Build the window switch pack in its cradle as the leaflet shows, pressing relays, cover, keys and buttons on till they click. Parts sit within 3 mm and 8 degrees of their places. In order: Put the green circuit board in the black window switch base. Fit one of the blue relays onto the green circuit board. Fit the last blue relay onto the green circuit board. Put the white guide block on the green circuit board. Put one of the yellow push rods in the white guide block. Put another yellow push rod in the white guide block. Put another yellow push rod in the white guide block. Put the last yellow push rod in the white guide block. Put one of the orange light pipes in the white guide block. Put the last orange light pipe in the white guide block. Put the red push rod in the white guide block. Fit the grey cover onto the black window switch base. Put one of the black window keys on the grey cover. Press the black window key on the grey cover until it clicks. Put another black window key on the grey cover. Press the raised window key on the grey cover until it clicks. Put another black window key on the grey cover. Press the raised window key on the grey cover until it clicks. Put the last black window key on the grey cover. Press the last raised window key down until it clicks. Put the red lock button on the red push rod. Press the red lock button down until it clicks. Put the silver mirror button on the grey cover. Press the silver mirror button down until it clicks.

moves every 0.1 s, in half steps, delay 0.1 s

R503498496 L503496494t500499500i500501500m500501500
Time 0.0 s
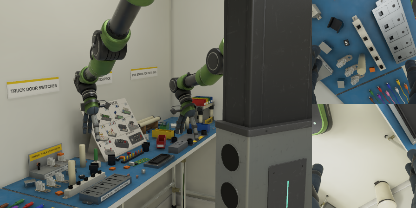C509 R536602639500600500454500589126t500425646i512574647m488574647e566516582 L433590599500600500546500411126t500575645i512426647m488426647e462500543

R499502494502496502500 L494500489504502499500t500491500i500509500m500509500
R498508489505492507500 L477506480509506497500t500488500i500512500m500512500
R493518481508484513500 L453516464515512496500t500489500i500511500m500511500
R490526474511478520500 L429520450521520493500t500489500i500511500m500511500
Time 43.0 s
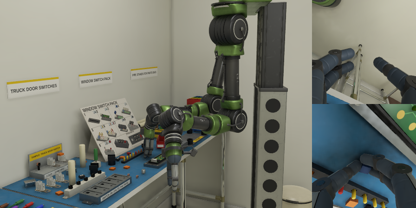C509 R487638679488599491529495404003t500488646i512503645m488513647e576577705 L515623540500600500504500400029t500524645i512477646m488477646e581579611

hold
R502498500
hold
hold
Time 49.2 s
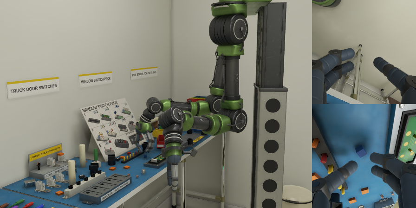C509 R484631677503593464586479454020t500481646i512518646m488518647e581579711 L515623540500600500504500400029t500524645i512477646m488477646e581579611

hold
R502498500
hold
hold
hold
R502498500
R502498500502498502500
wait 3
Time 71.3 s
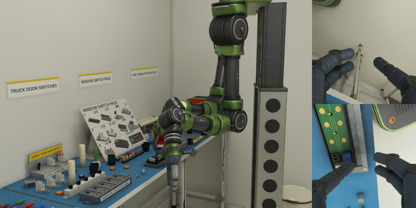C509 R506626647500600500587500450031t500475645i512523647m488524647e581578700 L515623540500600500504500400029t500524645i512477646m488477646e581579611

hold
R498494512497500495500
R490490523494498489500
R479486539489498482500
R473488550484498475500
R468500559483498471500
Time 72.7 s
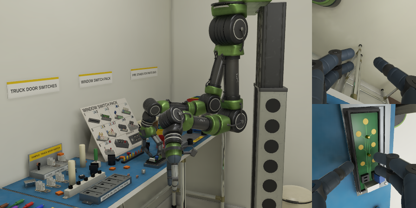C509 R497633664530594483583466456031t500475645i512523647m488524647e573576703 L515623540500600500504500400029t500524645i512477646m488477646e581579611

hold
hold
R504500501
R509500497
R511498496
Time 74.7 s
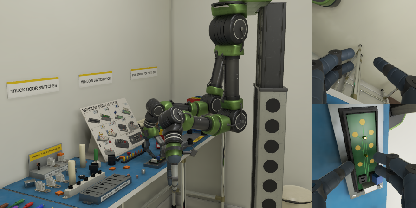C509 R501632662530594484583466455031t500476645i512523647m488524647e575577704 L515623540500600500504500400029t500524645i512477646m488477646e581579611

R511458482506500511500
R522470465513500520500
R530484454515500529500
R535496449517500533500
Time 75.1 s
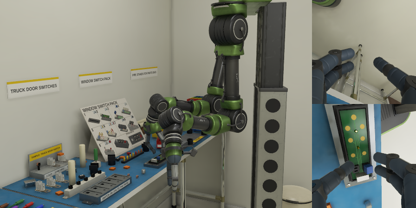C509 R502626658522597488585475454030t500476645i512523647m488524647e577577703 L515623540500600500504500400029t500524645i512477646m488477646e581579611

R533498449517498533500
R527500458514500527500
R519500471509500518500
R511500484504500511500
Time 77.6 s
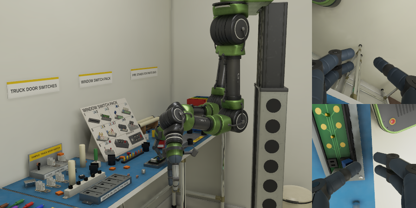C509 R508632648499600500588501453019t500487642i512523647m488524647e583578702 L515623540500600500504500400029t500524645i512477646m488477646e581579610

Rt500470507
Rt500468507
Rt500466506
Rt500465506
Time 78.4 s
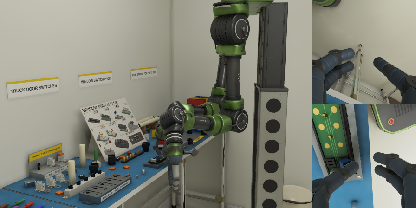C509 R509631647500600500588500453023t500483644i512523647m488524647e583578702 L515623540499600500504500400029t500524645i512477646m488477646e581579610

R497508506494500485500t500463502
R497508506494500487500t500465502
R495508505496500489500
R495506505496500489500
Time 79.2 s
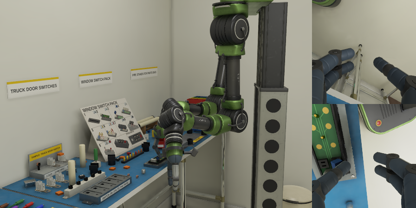C509 R511629646513599493587485454037t500470647i512523647m488524647e581578701 L515623540500600500504500400029t500524645i512477646m488477646e581579611

Rt500479501
Rt500481501
Rt500483501
Rt500484501
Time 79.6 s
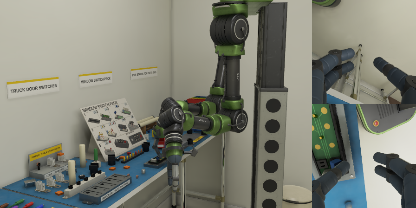C509 R511629646516598492587482454038t500469647i512523647m488524647e580578701 L515623540500600500504500400029t500524645i512477646m488477646e581579610

Rt500485501
Rt500487501
Rt500488501
Rt500489501
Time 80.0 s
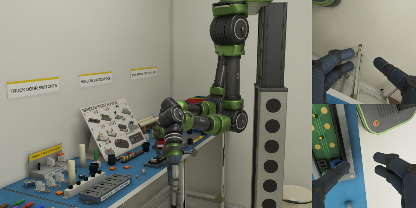C509 R511629646516598492587482454037t500469647i512523647m488524647e580578701 L515623540500600500504500400029t500524645i512477646m488477646e581579610

Rt500490501
Rt500491501
Rt500492501
Rt500493501
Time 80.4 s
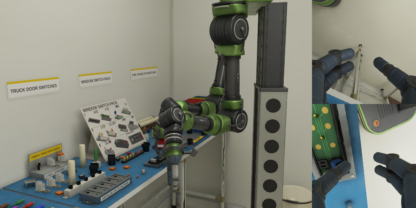C509 R511629646516598492587482454036t500471647i512523647m488524647e580578701 L515623540500600500504500400029t500524645i512477646m488477646e581579610

Rt500494501
Rt500494501
Rt500495501
Rt500495501
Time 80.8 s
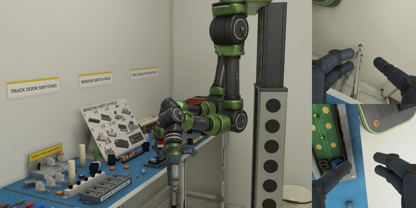C509 R511629646516598492587482454034t500472646i512523647m488524647e580578701 L515623540500600500504500400029t500524645i512477646m488477646e581579610

Rt500496501
Rt500497500
Rt500505499
Rt500506499
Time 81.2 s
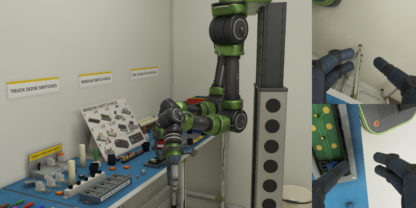C509 R510630647516598492587482454038t500469647i512523647m488524647e580578701 L515623540500600500504500400029t500524645i512477646m488477646e581579610

Rt500506499
hold
hold
R504488501
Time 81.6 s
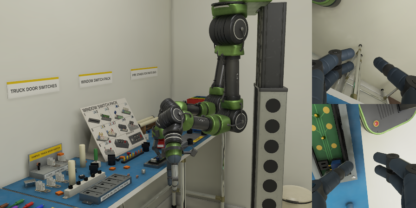C509 R510630647516598492587482454031t500475646i512523647m488524647e580578701 L515623540500600500504500400029t500524645i512477646m488477646e581579611

R506476499
R502470502502496502500
R493476507503488505500m500499500
R484486513507480509500t500507498i500495499m500494498
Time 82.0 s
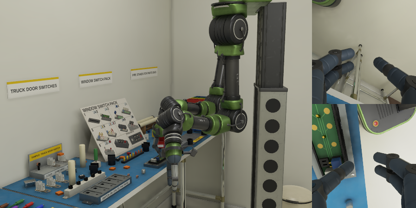C509 R511628646516598492587482454031t500476646i512523647m488524647e580578701 L514623540500600500504500400029t500524645i512477646m488477646e581579611

R477498518508472512500t500503500i500498500m500497500
R474504520510468512500t500509497i500493498m500493498
R472508522510466512500t500499500i500501500m500501500
R472508520510468514500t500498501i500501501m500501501
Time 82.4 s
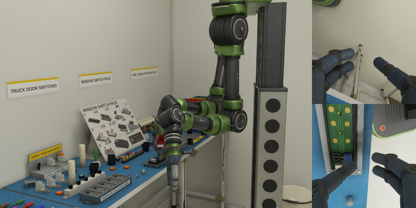C509 R507626649511599499594489468022t500480645i512520646m488520646e581578702 L515623540500600500504500400029t500524645i512477646m488477646e581579611

R476508520510470514500i500502501m500502501
R481506515509476510500
R488504512505482507500
R493502507
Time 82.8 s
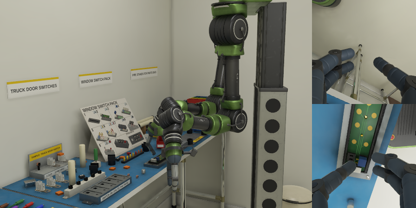C509 R502627653503600507599498485025t500479645i512520647m488521647e582578703 L515623540500600500504500400029t500524645i512477646m488477646e581579611

hold
hold
hold
R502508500
R502520500500500502500
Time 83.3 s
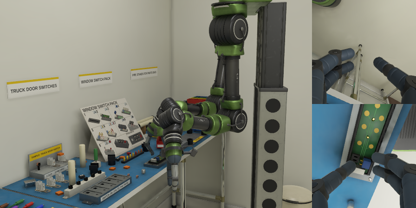C509 R500628653501600507599499489025t500478646i512520647m488521647e582578704 L515623540500600500504500400029t500524645i512477646m488477646e581579611

R502526500
R502524500
hold
R502506500500500500500
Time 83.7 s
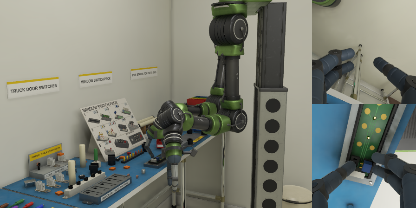C509 R500632653501600507599500489025t500478646i512520647m488521647e583578704 L515623540500600500504500400029t500524645i512477646m488477646e581579611

hold
R502500502
hold
hold
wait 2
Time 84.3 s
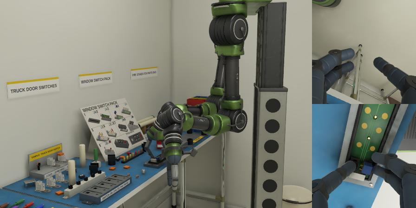C509 R500633653501600508599500489025t500478646i512520647m488521647e583578704 L515623540500600500504500400029t500524645i512477646m488477646e581579611

hold
hold
Rt500505500i500495500m500495500
hold
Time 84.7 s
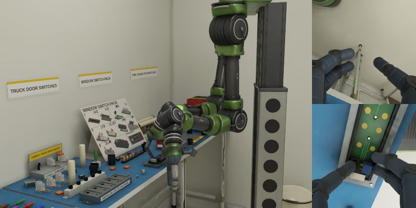C509 R500633653501600508599500489025t500478646i512520647m488521647e583578704 L515623540500600500504500400029t500524645i512477646m488477646e581579611

Rt500505500i500495500m500495500
Rt500505500i500495500m500494500
Rt500505500i500495500m500494500
Rt500501500i500495500m500499500
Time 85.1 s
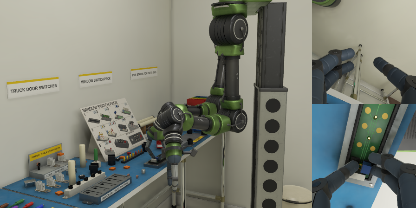C509 R500633653501600508599500489015t500484646i512515647m488516647e583578704 L515623540500600500504500400029t500524645i512477646m488477646e581579611

Ri500495500
Ri500495500
Ri500495500
Ri500495500
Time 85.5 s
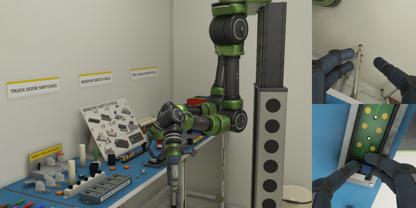C509 R500632653501600508599500489012t500484646i512510647m488516647e583578704 L515623540500600500504500400029t500524645i512477646m488477646e581579611

Rt500504498i500499499m500495498
Rt500507497i500498498m500493497
R502496500t500507497i500498498
R502488500t500506498m500493498
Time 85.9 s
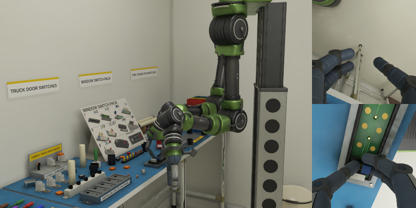C509 R500633653501600508599500489008t500485645i512506646m488515647e583578704 L515623540500600500504500400029t500524645i512477646m488477646e581579611

R502482500
R502480500
R502482502t500504499m500492497
hold
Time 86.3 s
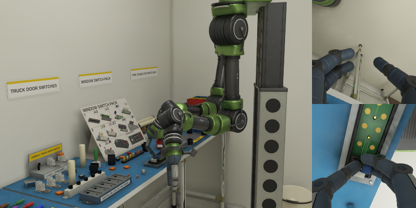C509 R500631653501600508599500489006t500487644i512504645m488516647e583578704 L515623540500600500504500400029t500524645i512477646m488477646e581579611

R502494502
hold
hold
R506498511500508500500
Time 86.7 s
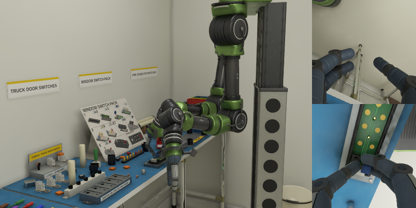C509 R500629653501600508599500489006t500486645i512504645m488515647e583578704 L515623540500600500504500400029t500524645i512477646m488477646e581579611

R514496525500516500500
R524496540500526500500
R530494554500534500500
R532494562500540500500
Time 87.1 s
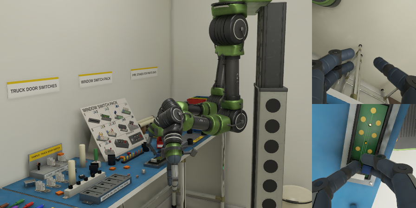C509 R501629656501600507599500484006t500486645i512504645m488515647e584579705 L515623540500600500504500400029t500524645i512477646m488477646e581579611

R536492565500544500500
R535492567500544500500
R535492567502544500500
R535494567502544500500
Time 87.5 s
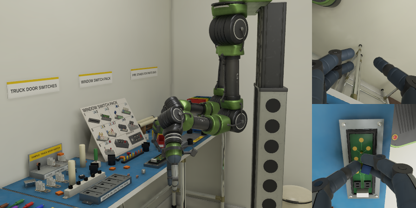C509 R508627668503600506590500457006t500486645i512504645m488515647e589579710 L515623540500600500504500400029t500524645i512477646m488477646e581579611

R536494565502544500500
R535494567500544500500
R534492564500544500500
R532494560500544498500
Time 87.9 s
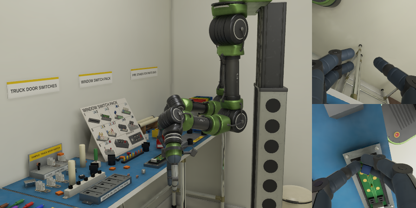C509 R513627678504600506577500436006t500486645i512504645m488515647e595580714 L515623540500600500504500400029t500524645i512477646m488477646e581579610

R530494554502544498500
R525496547502544500500
R522498540502540500500
R522500540500534500500
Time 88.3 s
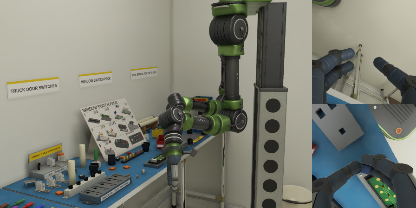C509 R519625689506600504554500416006t500486645i512504645m488515647e599580717 L515623540500600500504500400029t500524645i512477646m488477646e581579610

R523502542500526500500
R524510540
R519516532
R513514518
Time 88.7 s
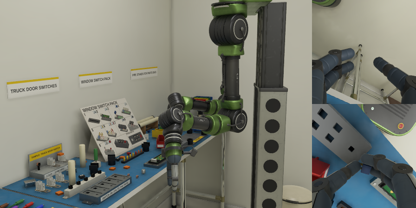C509 R523626697507600503538500408006t500486645i512504645m488515647e602579718 L515623540500600500504500400029t500524645i512477646m488477646e581579610

hold
hold
hold
R502500502
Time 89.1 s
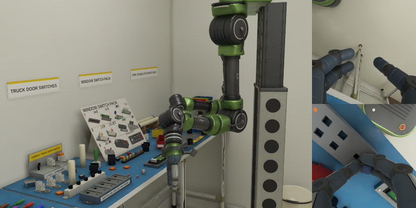C509 R524628699507600503538500408006t500486645i512504645m488515647e604579719 L515623540500600500504500400029t500524645i512477646m488477646e581579611

R501504504
R503508505
R503508505500502500500
R502508502
R502506500
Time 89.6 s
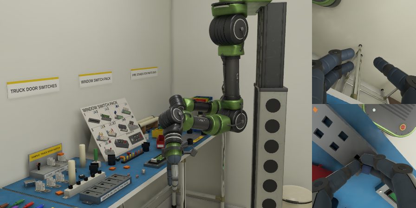C509 R524629699507600503538500408006t500486645i512504645m488515647e605579719 L515623540500600500504500400029t500524645i512477646m488477646e581579611

R502504500
R502504500
hold
R502504500
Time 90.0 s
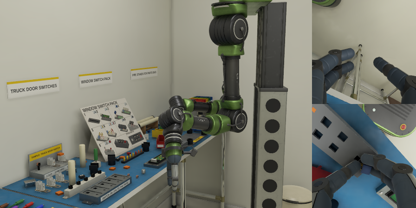C509 R524630700507600503537500407006t500486645i512504645m488515647e605579719 L515623540500600500504500400029t500524645i512477646m488477646e581579611

R502500500
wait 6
R500498500t500503499m500494498
Rt500501500m500498500
Rt500499500i500501500m500501500
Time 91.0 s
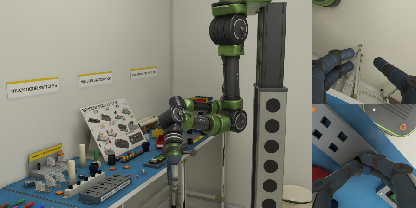C509 R524630699507600503537500407006t500486645i512504645m488515647e605579719 L515623540500600500504500400029t500524645i512477646m488477646e581579611

R502500502t500498500i500503500m500502500
Rt500497499i500504500m500503499
Rt500496500i500505501m500504500
Rt500494500i500512501m500505500
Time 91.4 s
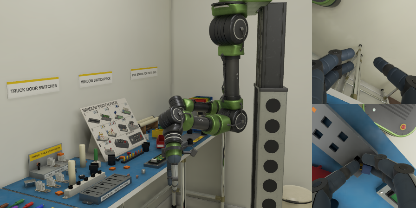C509 R524630700507600503537500407011t500484645i512506645m488517647e604579719 L515623540500600500504500400029t500524645i512477646m488477646e581579611

Rt500496501i500511501m500502500
Ri500509501
Ri500505501m500499500
R502496500
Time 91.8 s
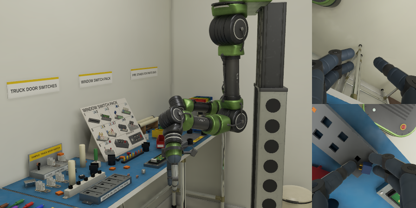C509 R524630700507600503537500407023t500479645i512517646m488521647e605579719 L515623540500600500504500400029t500524645i512477646m488477646e581579611

R502478500
R502460500500498498500i500501500
R502456498507490495500
R502468498515482492500
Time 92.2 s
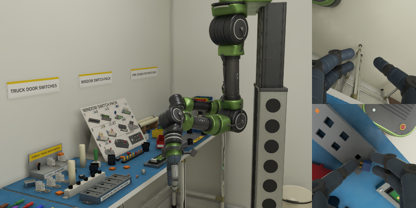C509 R524628700507600503537500407024t500479646i512519646m488520647e604579719 L515623540500600500504500400029t500524645i512477646m488477646e581579611

R501490496524476490500
R501506496526472488500t500501500m500499500
R501516496528470489500i500499500
R501516496528468489500
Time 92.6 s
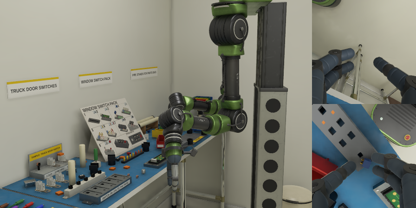C509 R524624699512598516550509414024t500479646i512520646m488520647e601579718 L515623540500600500504500400029t500524645i512477646m488477646e581579611

R499514494530468489500
R499512494530470489500
R499510492530470489500
R499506492530470489500
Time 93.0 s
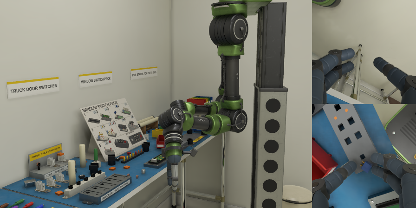C509 R524626699514592537566519428022t500480646i512519646m488519647e598580716 L515623540500600500504500400029t500524645i512477646m488477646e581579611

R497504491530470489500
R498502489532470491500
R496500487530470491500
R496498487528472492500
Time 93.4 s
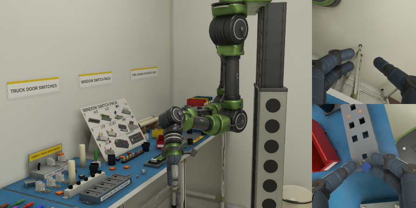C509 R523627698511582556580526446022t500480646i512519646m488519647e595580714 L515623540500600500504500400029t500524645i512477646m488477646e581579611

R498496489523480494500
R499496494517486497500
R501498496509492497500
hold
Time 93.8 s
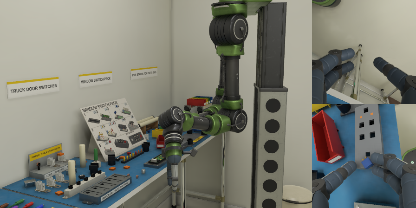C509 R522627696506573568587530461022t500480646i512519646m488519647e593580713 L515623540500600500504500400029t500524645i512477646m488477646e581579611

hold
hold
R502504500500496500500
R502510500500492500500
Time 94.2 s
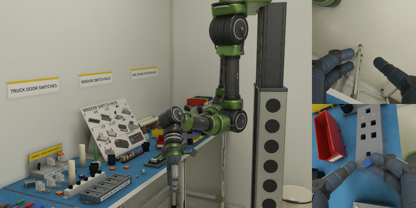C509 R522626695505571570589530464022t500480646i512519646m488519647e593580713 L515623540500600500504500400029t500524645i512477646m488477646e581579611

R504514501500488502500
R504516501500488502500
R502518500
R502520502
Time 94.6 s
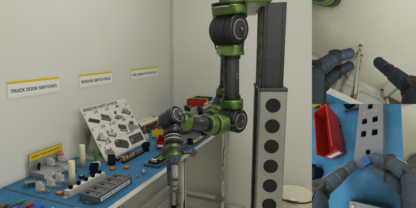C509 R522629695500571570591530470022t500480646i512519646m488519647e595580714 L515623540500600500504500400029t500524645i512477646m488477646e581579611

R502514502
hold
hold
Rt500505500i500497500m500496500
Ri500496500m500495500
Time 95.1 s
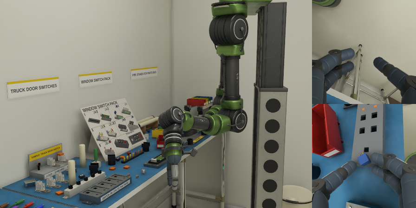C509 R522631695499571571591530471022t500480646i512518646m488519647e595580714 L515623540500600500504500400029t500524645i512477646m488477646e581579611

Rt500505500m500495500
Rt500505500i500496501m500495500
Rt500505500i500496500m500495500
Rt500505500i500495500m500495500
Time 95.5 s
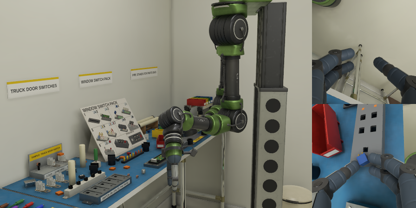C509 R522631695499571570591530471012t500485646i512515646m488514647e595580714 L515623540500600500504500400029t500524645i512477646m488477646e581579611

Rt500500499i500500499m500494500
Rm500494499
Rt500502499i500498499m500497500
Rt500506499i500495499m500499499
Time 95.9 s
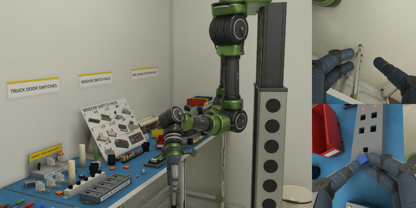C509 R522631695499571570591530471008t500486646i512515647m488507647e595580714 L515623540500600500504500400029t500524645i512477646m488477646e581579611

Rt500509497i500493498m500498498
Rt500509497i500492498m500497498
R502498500i500491497
R502492500
